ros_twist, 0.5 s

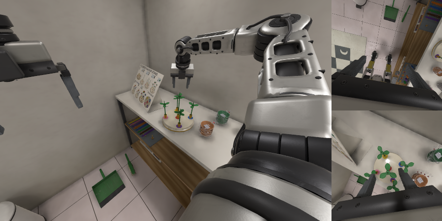R 461 -540 259, 19 -25 -95, -78 -62 0, 64. L 403 -14 370, 0 0 -100, 0 -100 0, 110. Base. Head -45 35. Camera 102 -62 501, 58 -58 -57, -71 -71 0

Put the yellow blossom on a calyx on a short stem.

right_twist: {linear: {x: 0.000, y: 0.000, z: 0.000}, angular: {x: 0.00, y: 0.00, z: 0.00}}
right_gripper: {position: 0.064}
left_twist: {linear: {x: 0.000, y: 0.000, z: 0.000}, angular: {x: 0.00, y: 0.00, z: 0.00}}
left_gripper: {position: 0.110}
cmd_vel: {linear: {x: -0.090, y: 0.000}, angular: {z: -0.004}}
head: {pan: 0.00, tilt: 0.00}
